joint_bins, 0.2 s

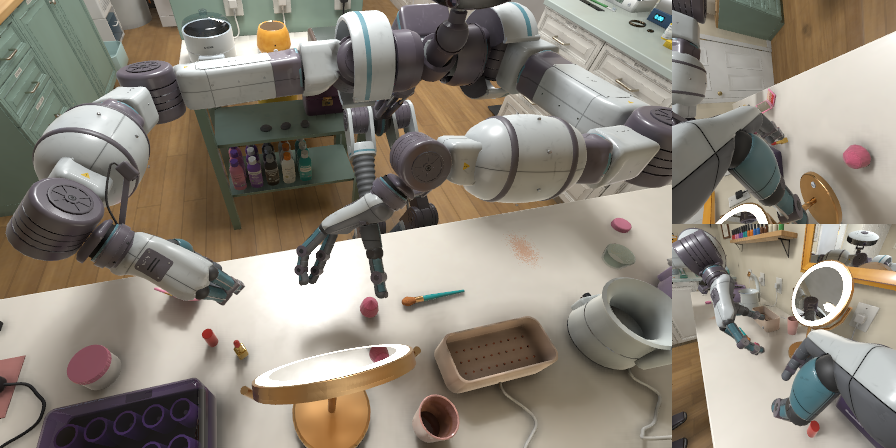R joints 75 89 -29 88 -48 84 150, 590 -569 960, -29 36 -88, 77 64 1, 20, tips 21 30 153, 23 86 155, 9 54 93. L joints 132 5 -87 103 70 -51 -38, 634 -362 944, 70 -25 -67, 53 81 25, 119, tips 22 14 152, 30 -125 155, 6 -130 154. Torso joints 269. Camera 932 -457 1489, -61 16 -77, 22 97 3

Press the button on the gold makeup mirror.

done
